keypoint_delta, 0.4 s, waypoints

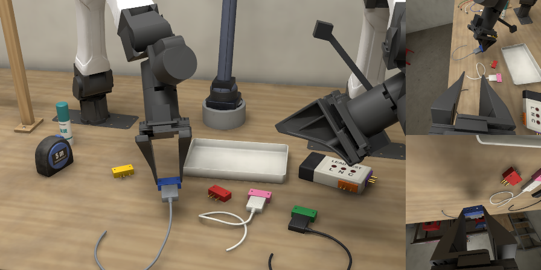R -71 495 783, 8 83 -55, 100 -4 9, 39. L 115 353 698, -79 59 14, 39 32 86, 36. Camera 554, -1 47 88, 100 2 0

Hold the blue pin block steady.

R476423494554509512540489518 L500500500500500500500500500
